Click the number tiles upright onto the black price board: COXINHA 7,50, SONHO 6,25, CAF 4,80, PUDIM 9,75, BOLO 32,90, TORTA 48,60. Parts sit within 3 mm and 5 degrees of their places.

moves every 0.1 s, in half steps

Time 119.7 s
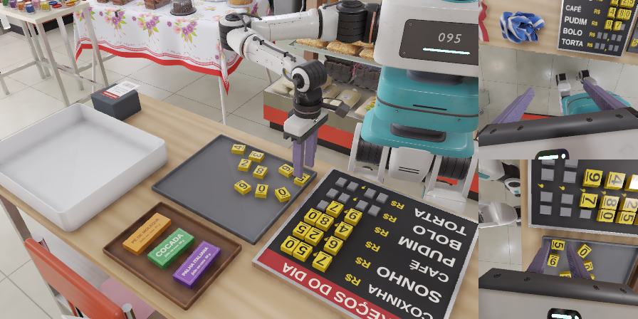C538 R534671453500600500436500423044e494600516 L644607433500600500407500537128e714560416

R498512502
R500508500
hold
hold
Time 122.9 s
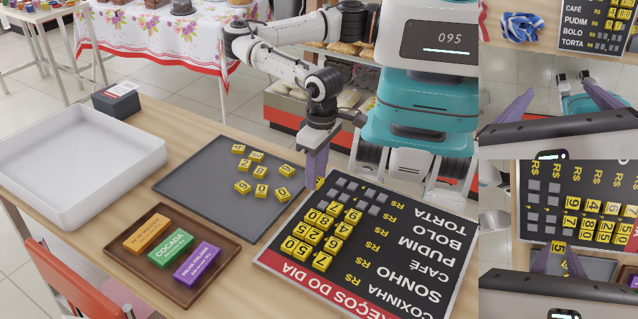C538 R540667434500600501439501421035e497599498 L644607433500600500407500537128e714560416

R524514436
R513518462498498500500
R504520483
R501516496
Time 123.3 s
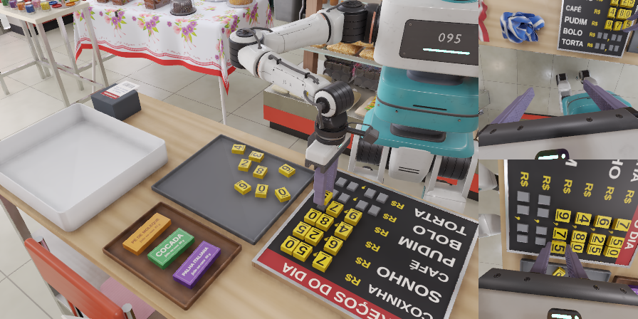C538 R543671426500600500440500420035e500600488 L644607433500600500407500537128e714560416

R500508500
hold
hold
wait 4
R498508500
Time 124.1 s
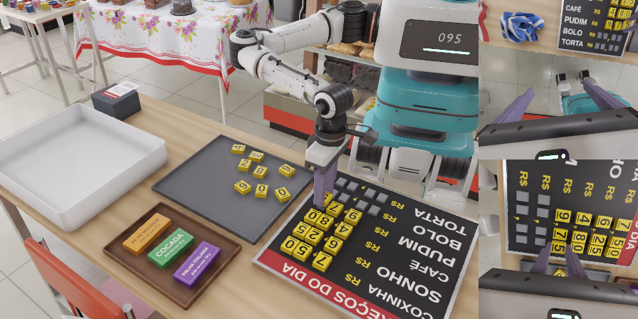C538 R543672426500600500440500420035e500601488 L644607433500600500407500537128e714560416

R498516500
R498518500
R500516500
R500516500
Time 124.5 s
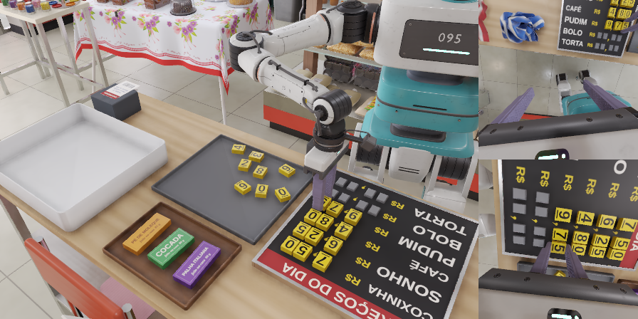C538 R542675426500600500440500420035e500602489 L644607433500600500407500537128e714560416

R500518500
R500520500
R500526500
R498530500
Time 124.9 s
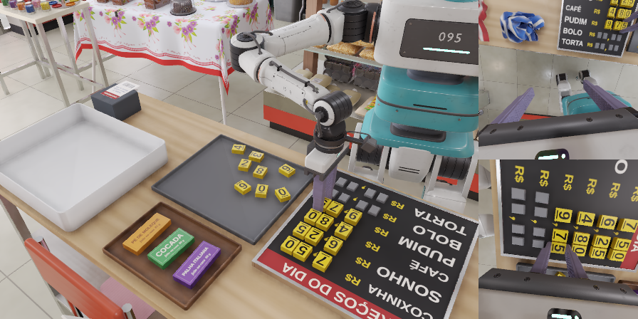C538 R543676426500600500440500420035e500603488 L644607434500600500407500537128e714560416

R498534500
R498534500
R498532500
R498522500e500500500
